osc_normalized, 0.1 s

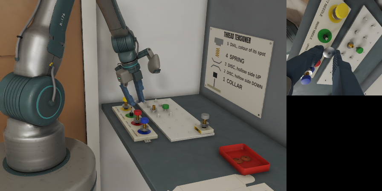R 534 -107 93, 23 -19 -95, 76 -57 30, 29. Base. Camera -549 -507 517, 89 32 -33, 34 -94 2

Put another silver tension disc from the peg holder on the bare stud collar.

[0.014, 0.040, -0.044, 0.001, -0.004, 0.021, 0.41, 0.000, 0.000, 0.000]
